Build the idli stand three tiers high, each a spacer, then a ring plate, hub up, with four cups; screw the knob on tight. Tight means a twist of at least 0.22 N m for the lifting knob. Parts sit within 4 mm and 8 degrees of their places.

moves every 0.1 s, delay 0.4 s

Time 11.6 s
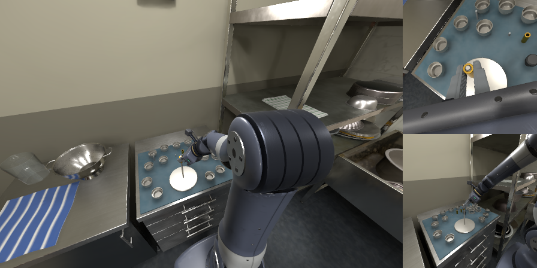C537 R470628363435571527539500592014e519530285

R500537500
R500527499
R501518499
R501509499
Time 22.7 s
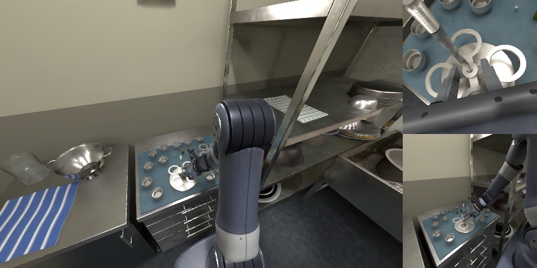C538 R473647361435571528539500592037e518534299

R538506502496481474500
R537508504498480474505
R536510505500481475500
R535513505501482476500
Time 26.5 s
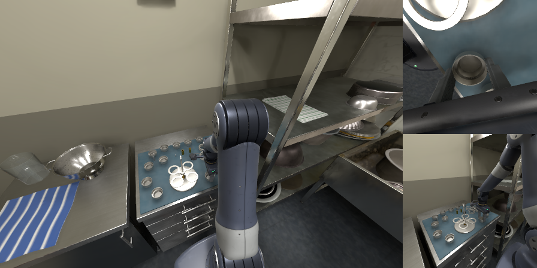C538 R508660363500600499479501598051e516537307

R463473490
R463488490
R466500490
R479510494
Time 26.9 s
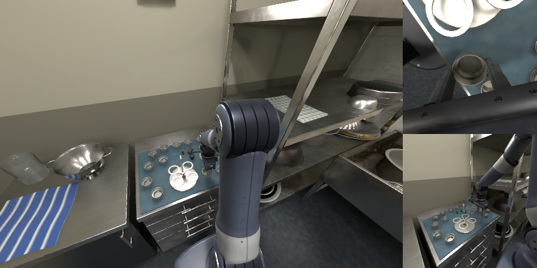C538 R501645361500600500479500598051e515533296

R491514498
R498510499
hold
hold
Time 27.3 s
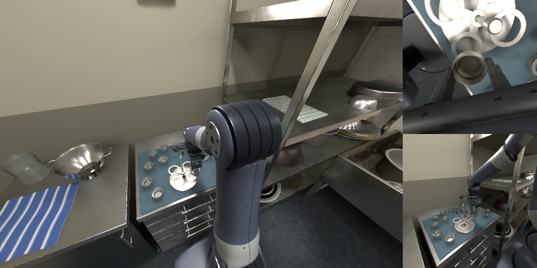C538 R486641357501600500479500598051e511533295

hold
R500505500
R499510500
R500511500
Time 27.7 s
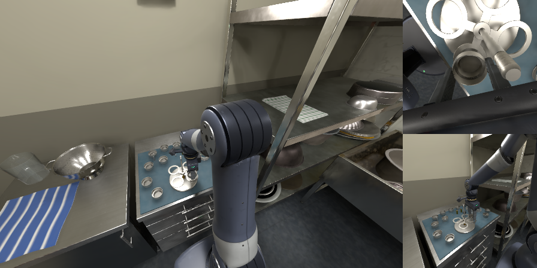C538 R485645356500600500479500598051e510534296

R501509500
R501507500
R500505500500500500512
hold
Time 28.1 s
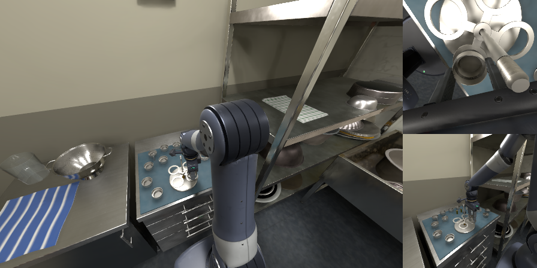C538 R484647357500600499479501598051e510534298

hold
R501500499
hold
hold
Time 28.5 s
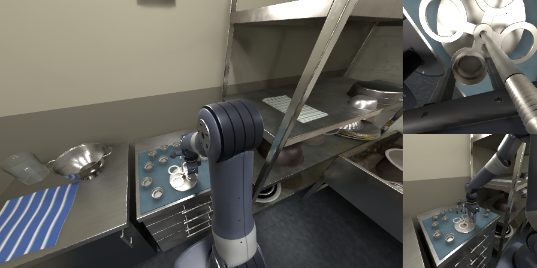C538 R484651357500600499479501598059e509535300

hold
R500490501
R500481504
R500478517
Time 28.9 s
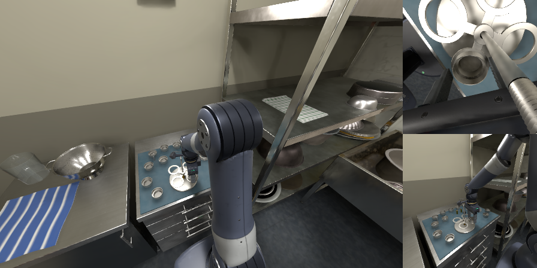C538 R484651357500600499479501598063e509535300

R498478532
R493480541
R488483544500500500503
R481487544
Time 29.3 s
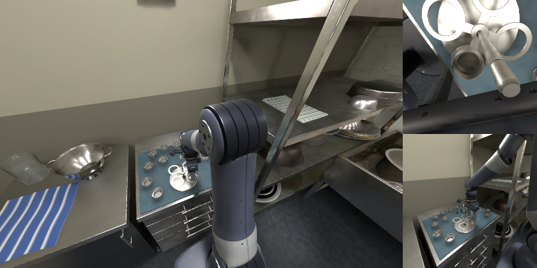C537 R484644360500600500479500598063e510534299

R475491542
R468496536
R463501530
R459506522
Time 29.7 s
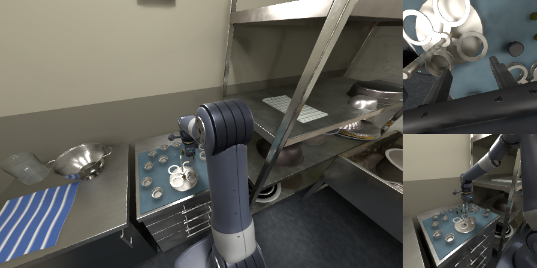C538 R479637378500600499479501598066e506539309

R455511515
R455516508
R457520502
R461524498
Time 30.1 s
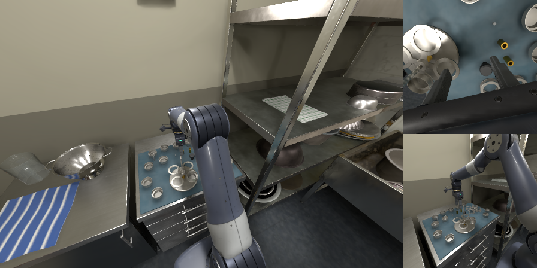C538 R463637392500600499479501598066e497549321

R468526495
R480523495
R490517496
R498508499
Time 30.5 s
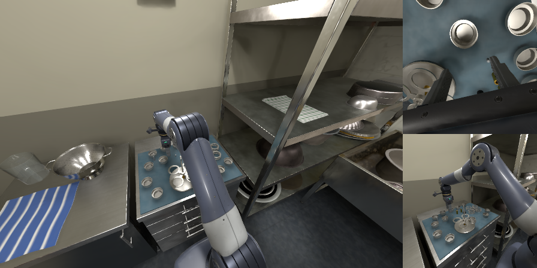C538 R443646394501600499479501598066e486559327

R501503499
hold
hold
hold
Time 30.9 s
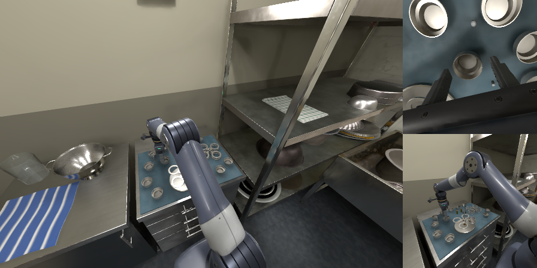C538 R437654393500600499479501598066e482563329

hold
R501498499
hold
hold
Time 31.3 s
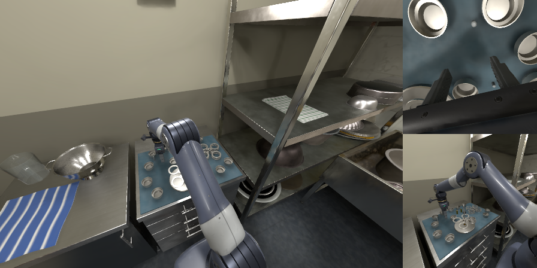C538 R437654393500600499479501598066e482563329

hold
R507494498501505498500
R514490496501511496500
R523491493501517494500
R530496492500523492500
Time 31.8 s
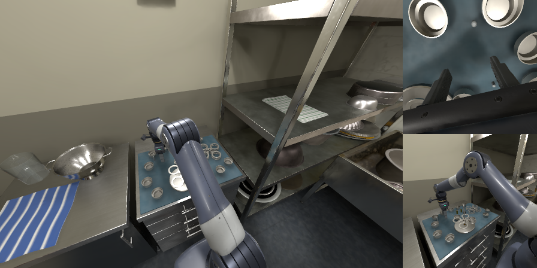C538 R437654393500600499479501598066e482562329

R531501492500525492500
R528504492499523493500
R522506493499516494500
R514507495499510496500
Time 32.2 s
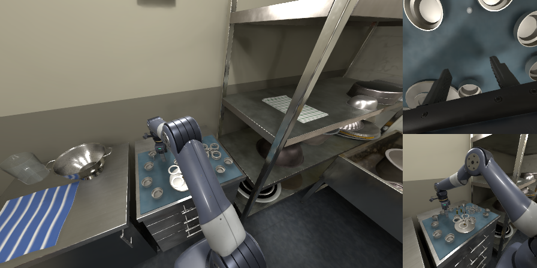C538 R445651391507600500499500600066e484558326

R507504498
hold
hold
R500499499
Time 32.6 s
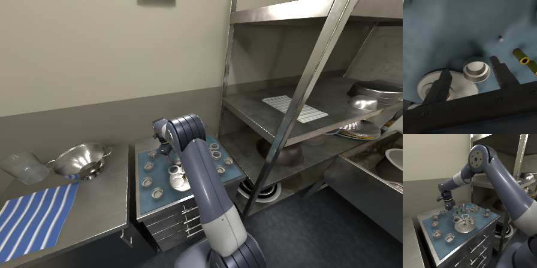C538 R455653388516599495528500596066e486558327

hold
hold
R502497507501493502500
R504495515501486504500
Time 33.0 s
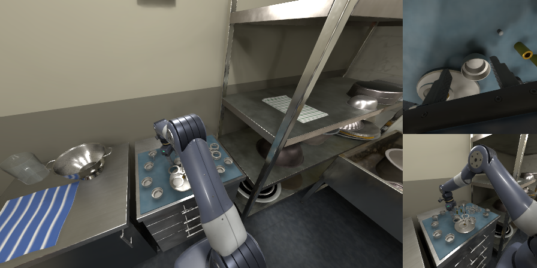C538 R456654388516598494530500595066e486558327

R506495519501480505500
R507497517500478505500
R508498510500481505500
R508499501500484505500
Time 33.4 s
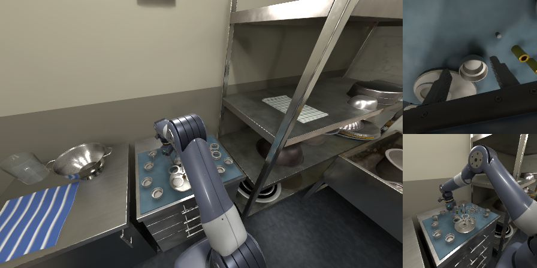C538 R457653391514599497520500598066e487558328

R507500489500482505500
R506501481499477506500
R505501481499480505500
R503502485499487503500
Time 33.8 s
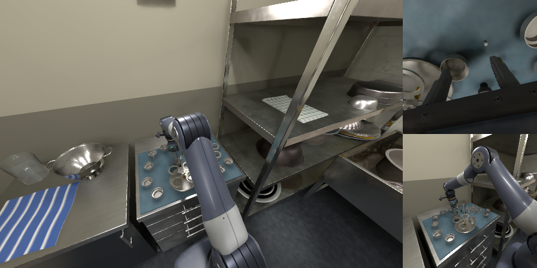C538 R459652396507600500491500600066e491557328

R501501491499494502500
hold
R501499499500500500500
hold
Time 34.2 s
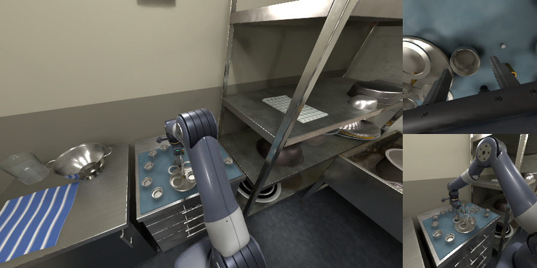C538 R461653389501600500464500593066e494552324

R501501500
R501507500
R501512499
R501514499
R501512499
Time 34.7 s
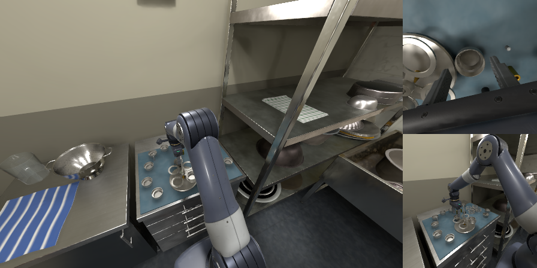C538 R461654388500600500462500593066e494551324

R501506500
hold
hold
R501499499500500500478
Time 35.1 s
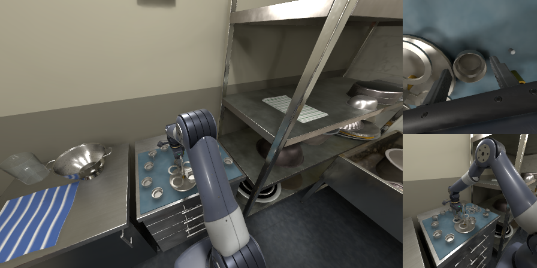C538 R461660388500600500462500593066e493554326

hold
hold
hold
hold
hold
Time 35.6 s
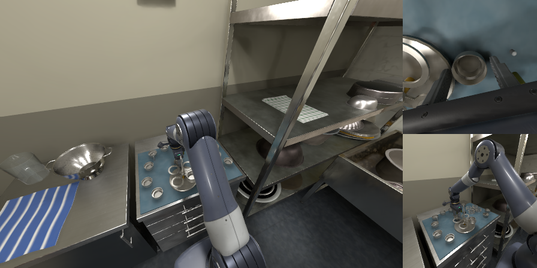C538 R461660388500600500462500593060e493554326

hold
R501499499500500500490
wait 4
R500487500
R498474499
R490463494
R482459488
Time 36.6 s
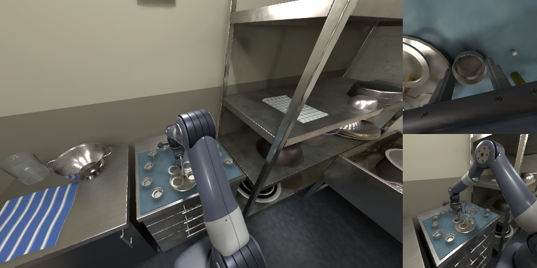C538 R461660388500600500462500593052e493554326

R480464478
R483473468
R499488462
R515501463
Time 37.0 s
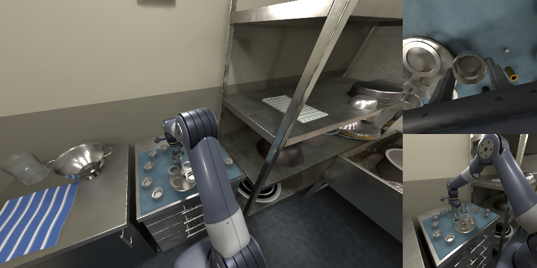C538 R457646385500600500462500593052e494549320

R518508475
R513510488
R507507495
hold
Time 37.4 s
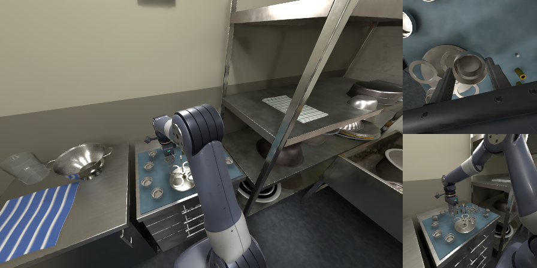C538 R456640371500600500462500593052e496541309

hold
hold
hold
R500505499
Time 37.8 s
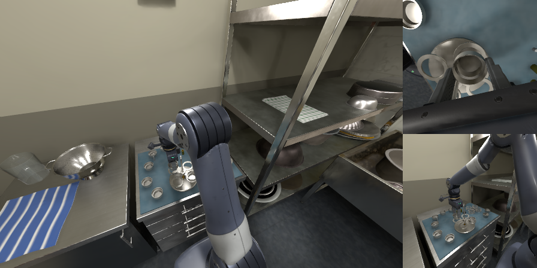C538 R459643367500600500462500593052e498540307

R500511499
R501514499
R501515500
R501511500
R501506499500500500511
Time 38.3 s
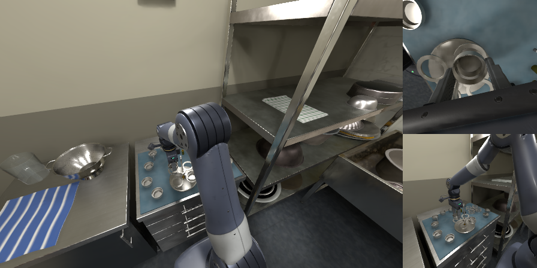C538 R459645367500600500462500593052e497541308

R501502499
hold
hold
hold
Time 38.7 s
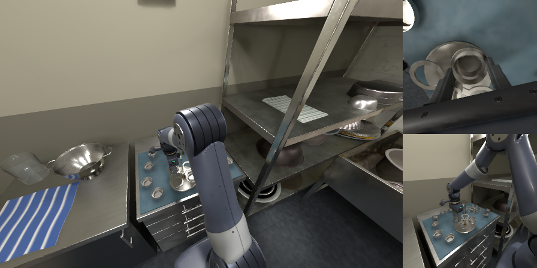C538 R459650367500600500462501593054e496542310

hold
R500491500
R498483499
R486483494
R473488488500500500503
R467495480
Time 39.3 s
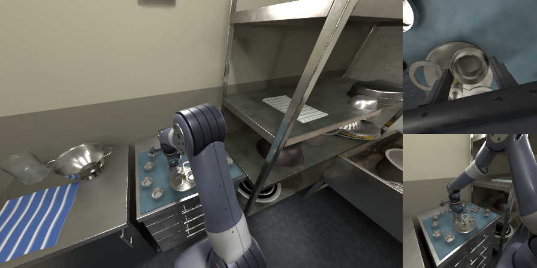C538 R459650367500600500462501593063e496542310

R468502471
R476507464
R484510459
R495512459
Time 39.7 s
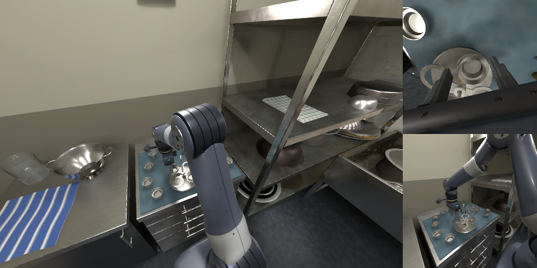C538 R450644364500600500462500593066e493541306

R502513464500500501503
R505513475
R505511486
R503506494
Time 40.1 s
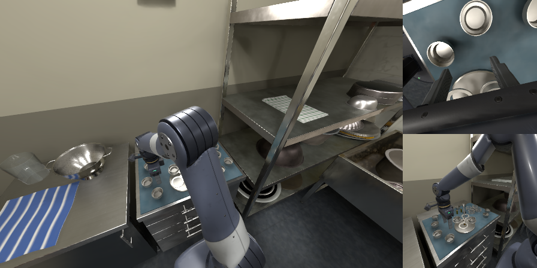C538 R441648348501600500462500593066e490540299

hold
R501500500
hold
hold
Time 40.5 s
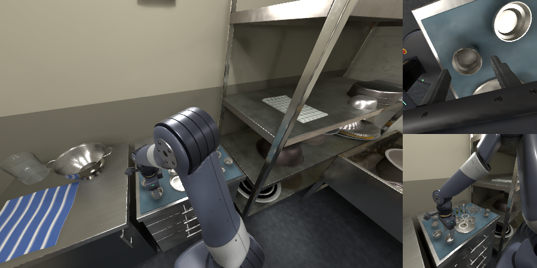C537 R442653338500600500462500593069e491539297

hold
hold
R501500500
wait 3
R501507499500500500497
R500514499
R500515499
R501511499
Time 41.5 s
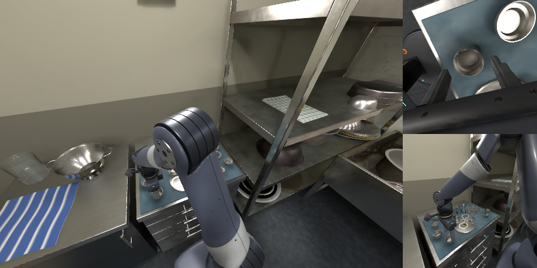C538 R442654338500600500462500593069e490539297

R501506499
hold
hold
R501499500500500500478
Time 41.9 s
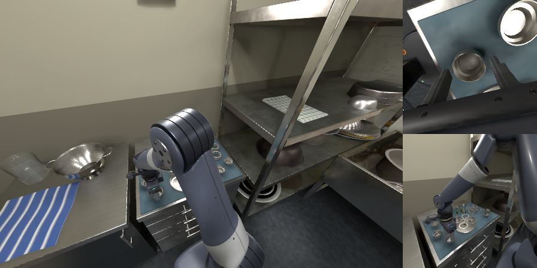C538 R442659338500600500462500593066e487541300

hold
hold
hold
hold
hold
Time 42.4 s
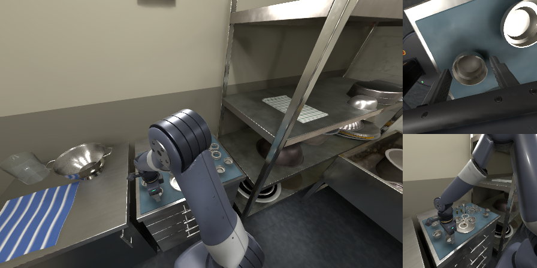C538 R442660338500600500462500593060e487541300

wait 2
R501489500
R504478502
R513470506
R523466510
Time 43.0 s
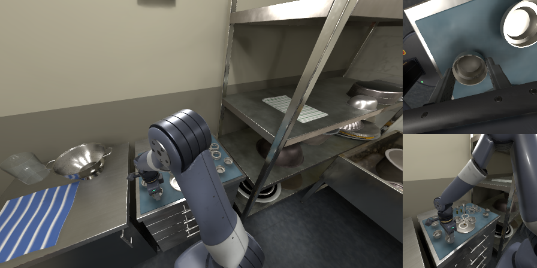C538 R442660338500600500462500593052e487541300

R532470514
R537478517
R538487518
R535494516
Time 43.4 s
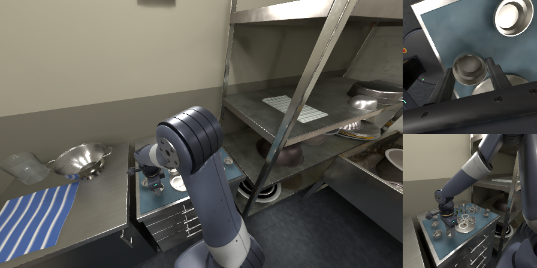C538 R447648340500600500462500593052e495537295

R524503511
R513508506
R506507502
hold
